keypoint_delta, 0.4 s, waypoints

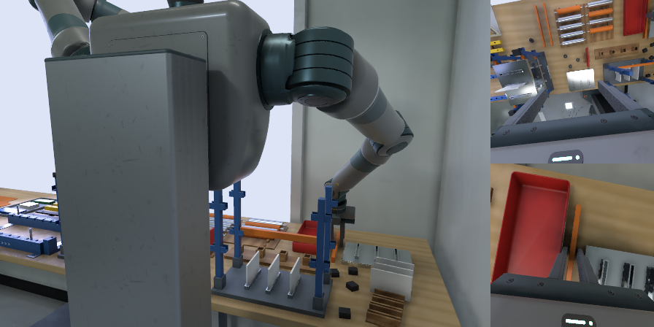R 357 522 1230, 12 94 32, 94 -1 -35, 25. L -270 32 1175, 0 100 0, 93 0 -36, 128. Base. Camera 1342, 0 17 99, 100 0 0

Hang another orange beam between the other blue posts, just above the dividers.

R500494500523500491477500509 L501500501 B500500500
